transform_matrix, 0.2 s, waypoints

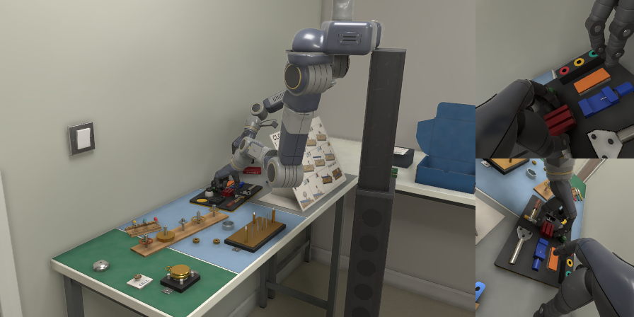R 426 -282 89, 0 0 -100, 29 96 0, 95, tips 15 -8 124, 24 102 125, 6 102 125, -10 40 66, -21 39 59. L 436 -117 27, -1 -15 -99, -100 9 0, 44, tips 15 -17 124, 24 -76 125, 7 -76 125, -10 -40 66, -21 -39 60. Base. Camera -159 1393 666, 33 -90 -30, -94 -35 2
right matrix: -0.957 0.290 0.004 0.426 0.290 0.957 -0.001 -0.282 -0.004 0.001 -1.000 0.089; gripper: 0.095; thumb: 0.015 -0.008 0.124; index: 0.024 0.102 0.125; middle: 0.006 0.102 0.125; ring: -0.010 0.040 0.066; little: -0.021 0.039 0.059
left matrix: -0.088 -0.996 -0.015 0.436 -0.984 0.089 -0.152 -0.117 0.153 0.001 -0.988 0.027; gripper: 0.044; thumb: 0.015 -0.017 0.124; index: 0.024 -0.076 0.125; middle: 0.007 -0.076 0.125; ring: -0.010 -0.040 0.066; little: -0.021 -0.039 0.060
base: 0.000 0.000 0.000

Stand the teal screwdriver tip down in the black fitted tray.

right matrix: -0.961 0.277 0.002 0.425 0.277 0.961 -0.004 -0.283 -0.003 -0.004 -1.000 0.089; ring: -0.010 0.041 0.065
left matrix: -0.091 -0.996 -0.015 0.436 -0.984 0.092 -0.152 -0.116 0.153 0.001 -0.988 0.074; middle: 0.007 -0.077 0.125; ring: -0.010 -0.040 0.065
